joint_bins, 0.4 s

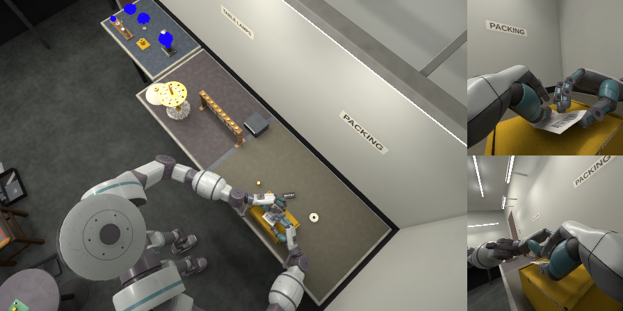R joints 49 48 -68 74 -9 62 106, 598 -146 118, -33 87 -38, 64 50 58, 19, tips 20 38 152, 30 76 154, 6 78 154. L joints 32 26 -55 101 -28 -24 92, 668 -107 111, 46 -62 -63, -79 5 -61, 13, tips 22 -43 152, 30 -76 155, 6 -77 154. Torso joints 561. Base. Camera 342 -249 1711, 15 32 -94, 88 -47 -2

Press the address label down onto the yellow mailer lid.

127 135 123 137 129 122 141 58 129 126 128 128 128 128 128 128 128 128 128 128 128 129 128 128 81 128 130 128 128 128 128 128 128 128 128 128 128 128
